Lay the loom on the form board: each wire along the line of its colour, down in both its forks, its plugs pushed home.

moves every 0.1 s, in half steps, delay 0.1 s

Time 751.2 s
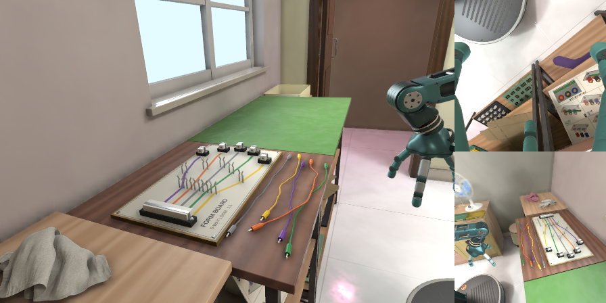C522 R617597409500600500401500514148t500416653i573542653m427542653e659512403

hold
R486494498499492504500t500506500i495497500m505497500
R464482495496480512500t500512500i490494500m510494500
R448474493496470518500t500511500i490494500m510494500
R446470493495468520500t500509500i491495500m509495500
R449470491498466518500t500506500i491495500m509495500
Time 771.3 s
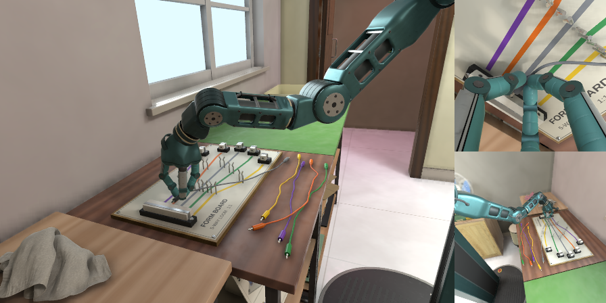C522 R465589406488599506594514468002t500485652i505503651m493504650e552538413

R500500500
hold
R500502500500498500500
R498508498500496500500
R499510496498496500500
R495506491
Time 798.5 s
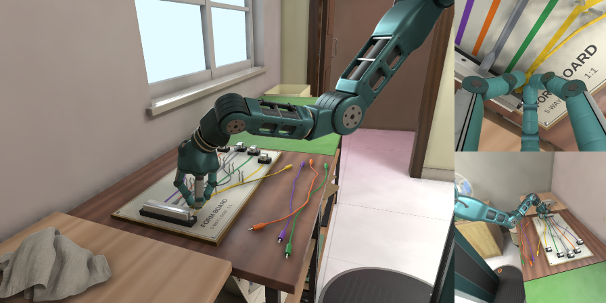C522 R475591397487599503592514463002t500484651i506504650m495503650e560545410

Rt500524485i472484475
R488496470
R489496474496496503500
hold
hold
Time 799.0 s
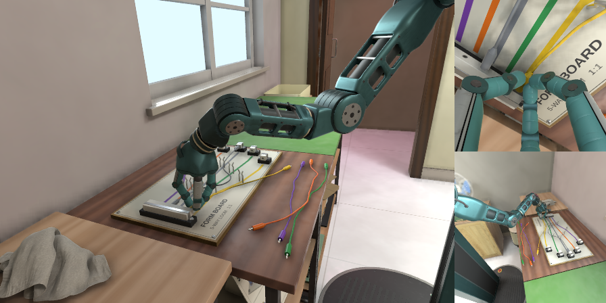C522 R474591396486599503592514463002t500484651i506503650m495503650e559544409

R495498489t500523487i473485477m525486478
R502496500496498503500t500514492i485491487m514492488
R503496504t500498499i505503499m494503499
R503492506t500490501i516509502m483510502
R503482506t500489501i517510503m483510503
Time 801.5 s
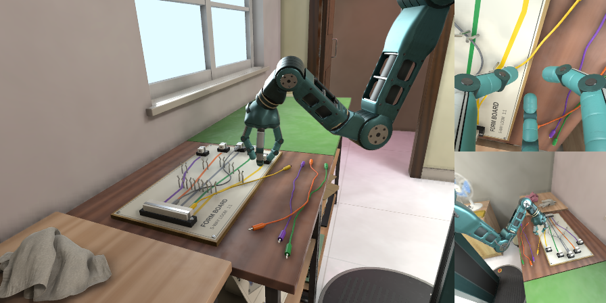C522 R519579435494600500574504433035t500474653i523513652m478513652e587562426

R580528569499518492500
R576538566501518494500
R564536555501516496500
R545528540501510496500
R523518521500506498500
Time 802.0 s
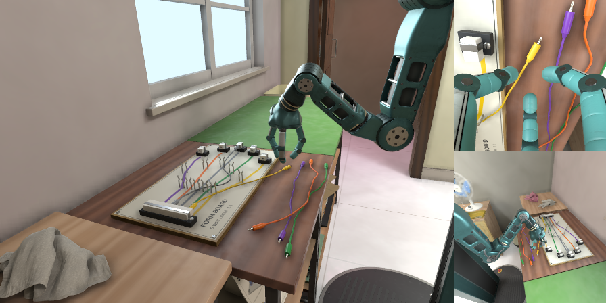C522 R539587451499600500563500422035t500474653i523513652m478513652e605566430

hold
hold
hold
R500516500t500503500i498499500m502499500
R500532502500502498500t500505500i496498500m504498500
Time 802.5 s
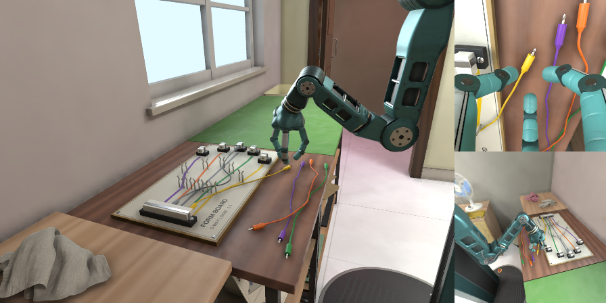C522 R540589452499600500562500421034t500475653i522513652m478513652e607566430

R502540502t500505500i496498500
R500536500500502500500t500505500i496498500m504498500
R500526500t500505500i496498500m504498500
R500516500t500505500i496498500m504498500
R500510500t500505500i496498500m504498500
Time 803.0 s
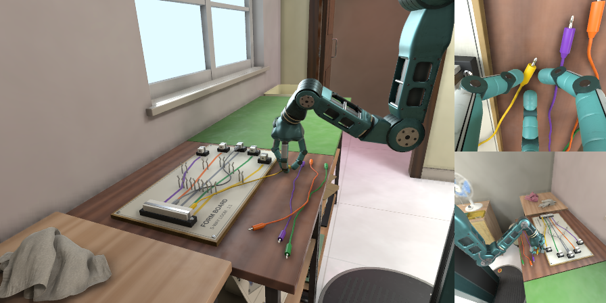C522 R540597452500600500561500421021t500482653i517510652m483510652e610566430

R500508500t500499500i496497500m504498500
R500508498i496498500m504498500
Ri496497500m504498500
Ri496498500m504498500
Ri496498500m504498500
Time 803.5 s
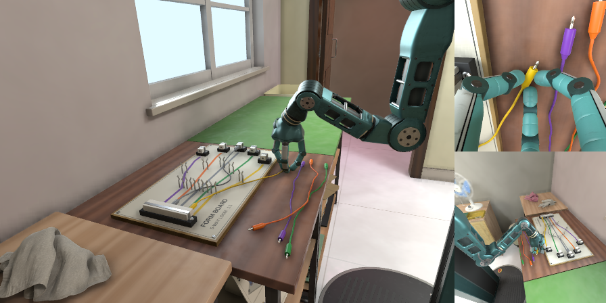C522 R540597452500600500561500421013t500483652i512507652m489506652e611566430

Ri501500500m504498500
Rt500501500i499499500m501499500
Rt500513494i485492491m514492491
Rt500523487i472484479m526485479
R502506500t500530481i467481470m533481469
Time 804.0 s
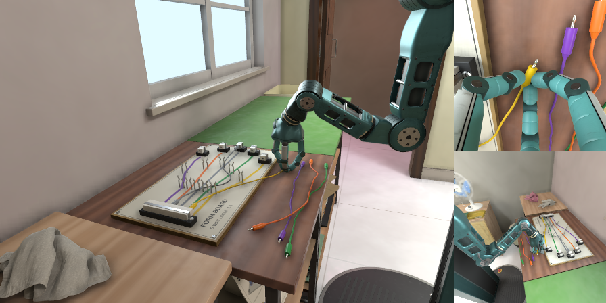C522 R540597452500600500561500421004t500484651i507504650m493504651e611566430

hold
R502500498t500525485i474485477m527484476
R500480498506498501500t500521488i478487482m523487481
R494452497512494502500t500517491i482490487m519489486
R482422498518492504500t500515492i484491488m517490488
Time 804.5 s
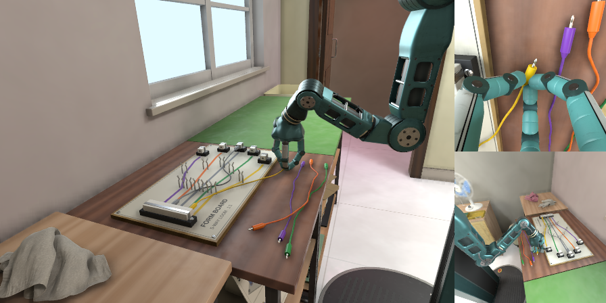C522 R540593452499600504562504422003t500485651i506504650m494504650e610566430

R474406501519492507500
R467398504521492507500t500516492
R463398505521494507500
R459400505521494507500
R455402504519494509500
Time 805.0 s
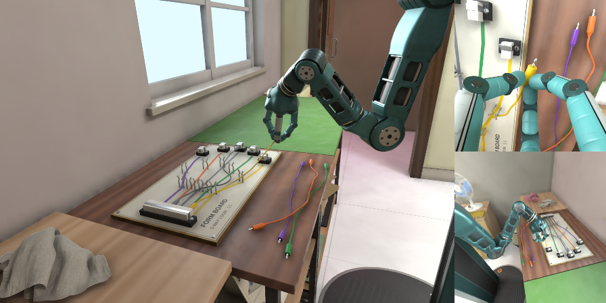C522 R532570453493598520566520427003t500485651i506504650m494504650e597565429

R447406503517494510500
R439410502515494512500
R430420509513494512500
R425436519509494509500
R432474540503492504500
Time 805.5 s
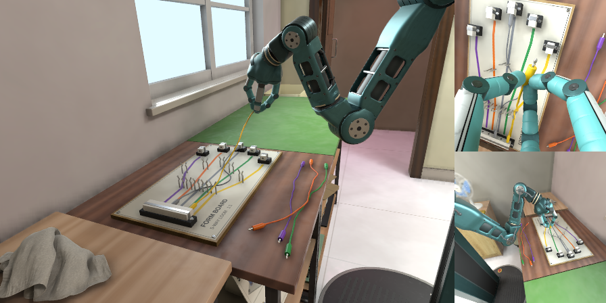C522 R515546456482593533567536435003t500485651i506504650m494504650e571555427

R448516556500490498500
R480558562497490494500
R509584556497492492500i484491489
R529600544495492489500
R534600531496492487500
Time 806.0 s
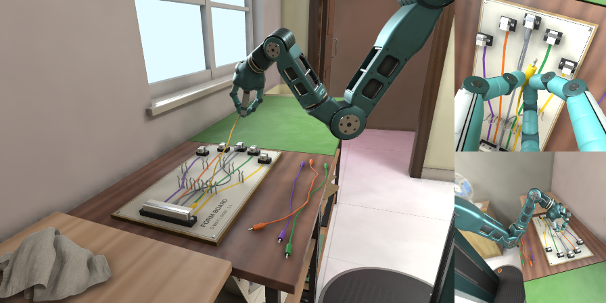C522 R510557469485594531573532440003t500485651i506504650m494504650e574557434

R548588506496496487500
R558578487497500490500
R555584479497502492500
R540590489497502492500
R496564512497502494500
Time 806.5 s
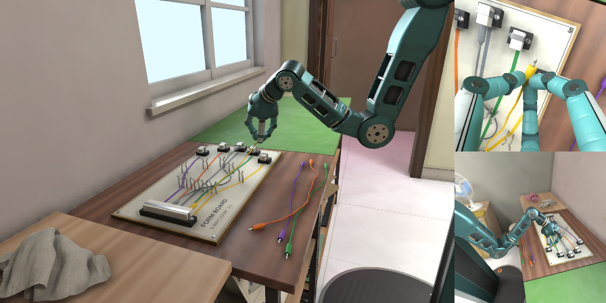C522 R522580468494596527577522440003t500485651i506504650m494504650e593564433

R457528533499502496500
R456504529
R480500514
R500498502500500500500
hold
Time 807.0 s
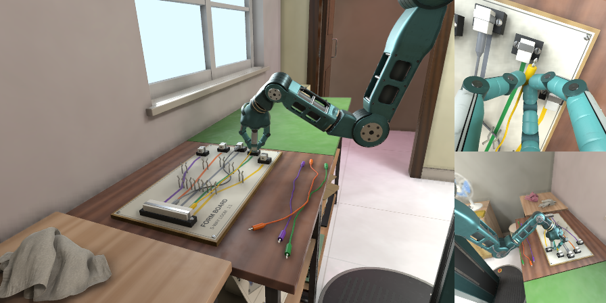C522 R517587473497597526577519439003t500485651i506504650m494504650e591563434

hold
hold
R505488493
R514472482498504500500
R526456471498506498500
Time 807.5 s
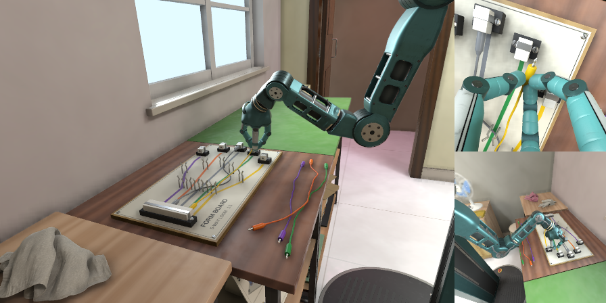C522 R518585472497597526577519439003t500485651i506504650m494504650e591563434

R533444464498508498500
R541432451500510498500
R546428439500514500500
R551452436498514500500
R552488442498514500500
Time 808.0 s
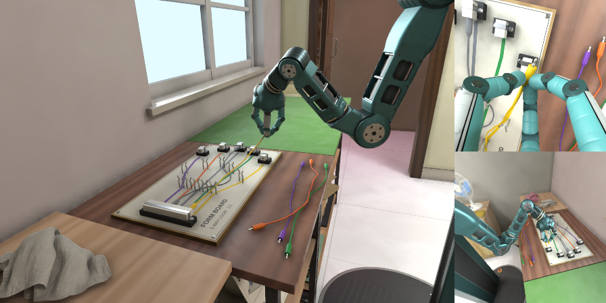C522 R529569458499597525570519431003t500485651i506504650m494504650e589563430

R544538473498510500500
R530578502496506499500
R516602514494502499500
R509602511494498501500
R502572502
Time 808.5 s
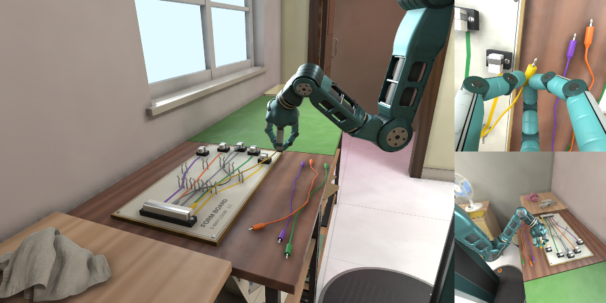C522 R536587456500598522567516428003t500485651i506504650m494504650e605566429

R497536496498496504500
R482504482495494505500
R469490472491490505500
R460482465491488505500
R460482465491488507500
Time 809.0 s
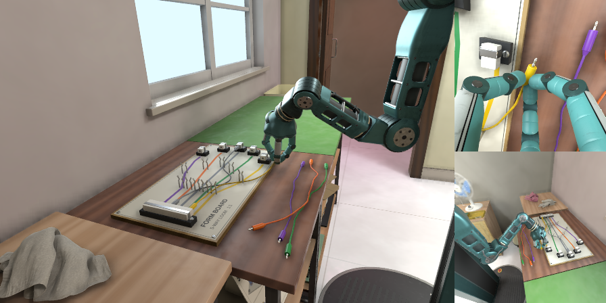C522 R532590452496598518571515431003t500485651i506504650m494504650e606566429

R460488485491488507500
R457496507489488507500
R457502519489490507500
R461504519491490507500
R476502513
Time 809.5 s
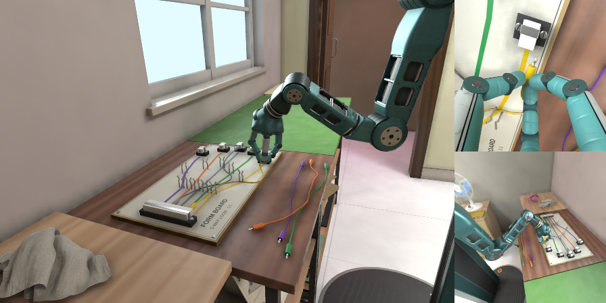C522 R520588451489599508577514438003t500485651i506504650m494504650e598565431

hold
R500498500500500500500
hold
hold
R504508502500490500500
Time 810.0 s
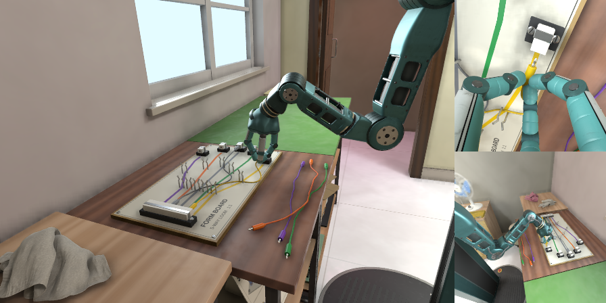C522 R519588452488599507577514438003t500485651i506504650m494504650e597565431

R507514505500482500500
R509512507500486500500
R507504509
R506500513
R504498513
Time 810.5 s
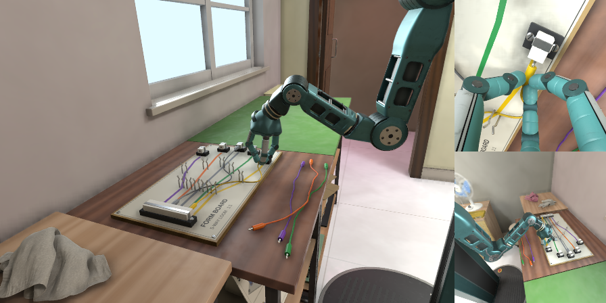C522 R520590453488599506582514445003t500485651i506504650m494504650e600565431

R505498511
Rt500517491i483490488m519489486
Rt500518490i482490487m520488485
R503500508t500519490i482489486m520487484
R503500508502500498500t500520489i481489485m521487483
R504500513506500497500i480488484m522486482
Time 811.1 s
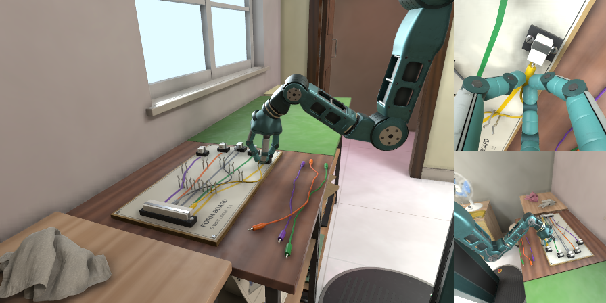C522 R521590454487599505583514445003t500485652i506503650m494504650e601565432

R508498517511502495500t500521488i479488483m523486481
R511498526511502495500
R514500534t500523487i478487482m524485480
R514500534506502497500i476486480m525485479
R511500526t500524486i475486479m526485478
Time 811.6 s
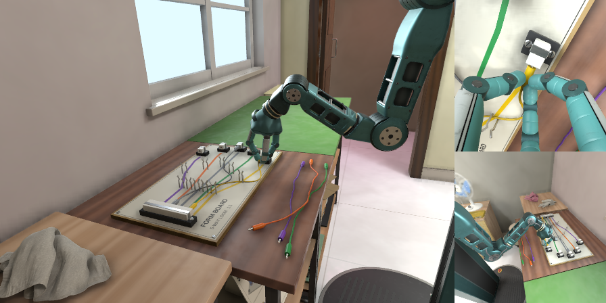C522 R522590456489599510583514446003t500485652i506503650m494504650e601565431

R511500526t500525485i475485478m527484477
Ri474485477m528484476
R509500523t500520489i479488483m522487483
R505500511t500507497i493496495m508495495
R498500500t500499500i501500500m499500500
R497498496t500499500i501501500
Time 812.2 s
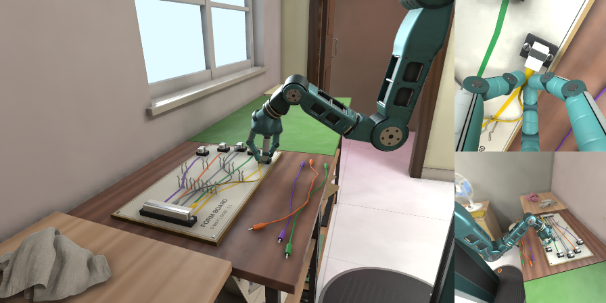C522 R522590456490599511583514447004t500484652i506503650m493504651e601565431

R497494494t500498500i501501500m499501500
R497484494t500498500i502501500
R495478491500500500500t500494500i506504500m494504500
R497482494t500490500i514508501m487507501
Rt500492500m488507501
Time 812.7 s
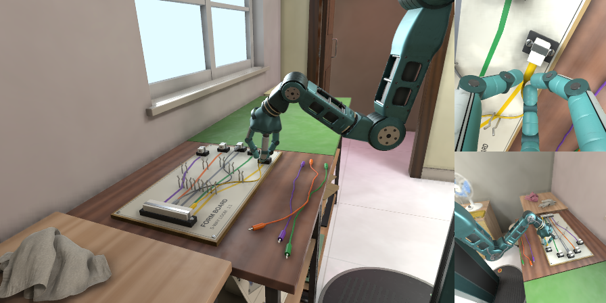C522 R521587455490599512583515446011t500480652i509505651m490506651e598565431

Rt500497500i510505501m491505501
Ri505503501
R500496500i502501501
R499476496498504500500t500502499i496498499m504498499
R498458484498510500500t500501500i500500501m500500501
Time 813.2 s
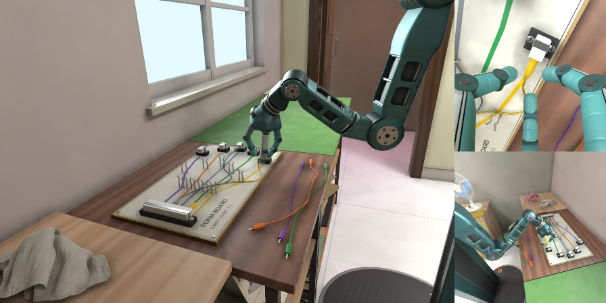C522 R521586454490599512583514446035t500473652i522513652m478513652e597565431

R493462449496514499500t500504499i495497498m505497498
R489478414494518497500t500500501i502501501m498501501
R488492394494520497500
R488498390494520497500m497502501
R488500390494520497500
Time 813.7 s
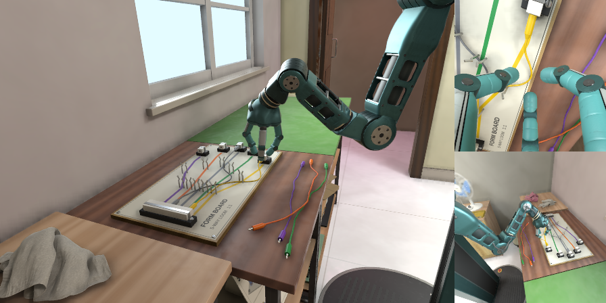C522 R518579436493599509574511434033t500475652i521512653m479512653e588562425

R488500390494520497500
R488500390492518499500
R488502390492516501500
R488504392494516501500
R488510394494518501500
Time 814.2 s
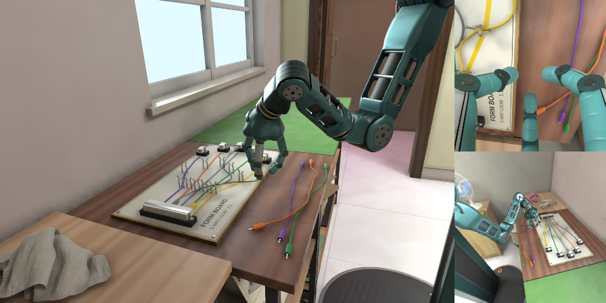C522 R515580408494600505562507422035t500474653i522513653m478513653e580558413

R487524396492520499500
R489536402493522495500
R490538420493520495500
R491532442495516495500
R496518469
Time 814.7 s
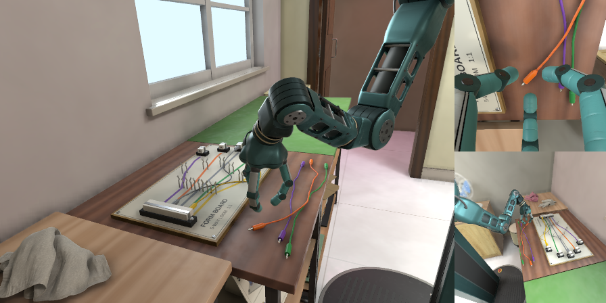C522 R512587383497600501548502412035t500474653i522513653m478513653e573551402

hold
hold
hold
hold
hold
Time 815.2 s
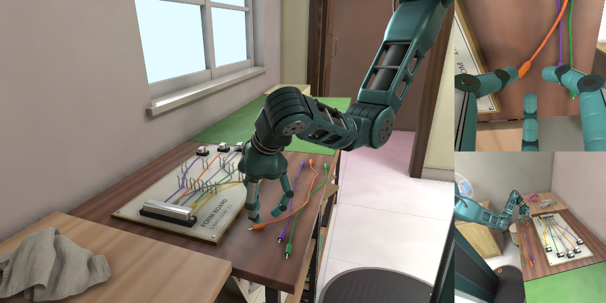C522 R512588381498600500546501411035t500474653i522513653m478513653e573551401

R500518502500502498500t500505500i495497500m504497500
R500534502500506498500
R500540502500506498500t500505500i495497500m504497500
R498534500500504498500t500505500i495497500m505497500
R500526500t500505500i495497500m505497500
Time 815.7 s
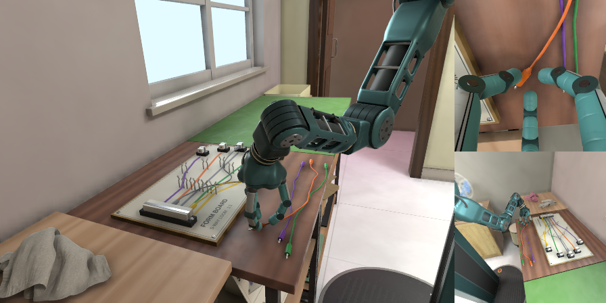C522 R512595381500600500543500410023t500481653i517510653m482510653e573551402

R500516500t500505500i495497500m505497500
R500510500t500505500i494497500m505497500
R500510500t500499500i495497500m505497500
Ri495497500m501500500
Rt500508497i492495495m509495495
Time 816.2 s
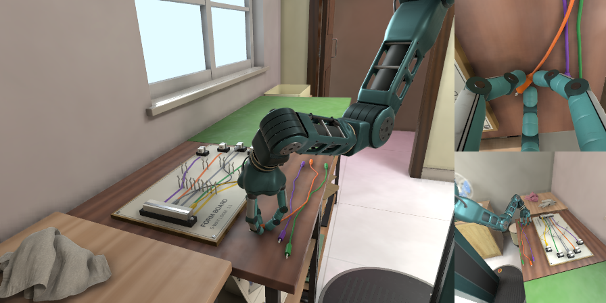C522 R512597381500600500543500410012t500484653i511506653m488507653e573551402

Rt500521490i478487484m522487484
Rt500530482i468482471m533481472
Rt500530480i467481469m533481470
Rt500527483i473484476m527484477
Rt500523487i478487482m523487482
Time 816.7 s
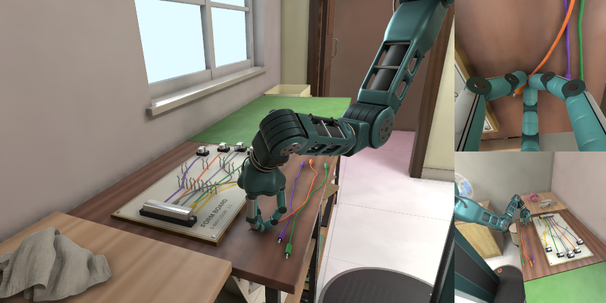C522 R512597381500600500543500410003t500486652i506503650m493504650e573551402

Rt500519490i482490487m518489487
Rt500515493i487492491m514492491
Rt500511495i492495495m508495495
R500504500t500506497i497498498m503498498
R502482500500494502500
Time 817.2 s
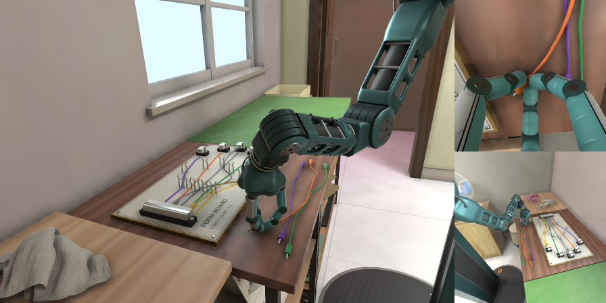C522 R512597381499600500543500410004t500486652i507504651m492505651e573551402

R506454499501488506500t500507497i496498498
R507422489502482514500
R511402479504478519500
R512396467505478521500
R511398459505480521500
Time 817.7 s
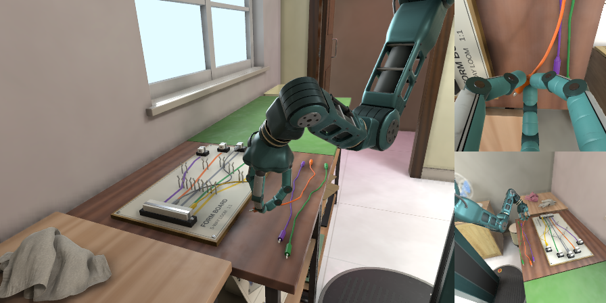C522 R513578377487599502556509417006t500485653i508504651m491505651e576552399

R510400453503482521500
R510402453503482521500
R512402453503482523500
R512402455503482523500
R512400455503482523500
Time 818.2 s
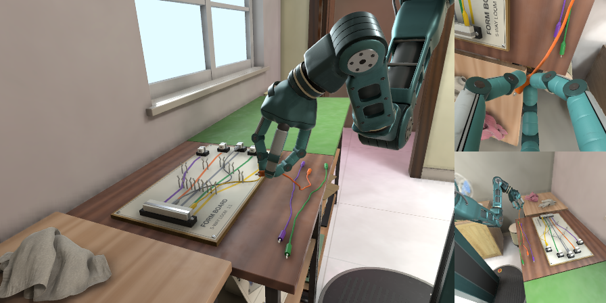C522 R515555367470595501564522427006t500485653i508504651m491505651e577548391

R505408460504484519500
R475442489501488506500
R443484523499494494500
R431530552502494488500
R437562562504488488500
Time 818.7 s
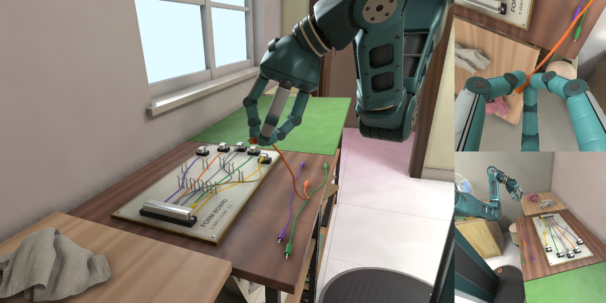C522 R509540364463593499570527434006t500485653i508504651m491505651e573541384

R447578564507486489500
R449580564507486491500
R450580562507486491500
R447580564507486493500
R447580564507486493500
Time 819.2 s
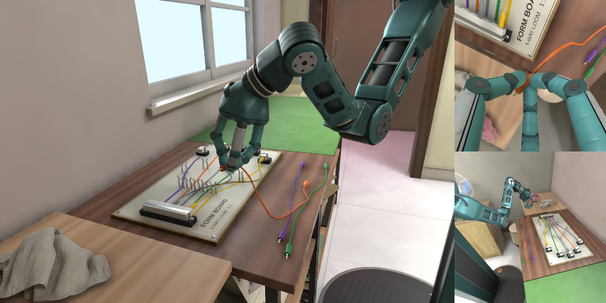C522 R495560380473596501580523445006t500485653i508504651m491505651e569547398

R447580564507486491500
R447576564509486491500
R443574563509486493500
R430558559507486495500
R414538555506486497500
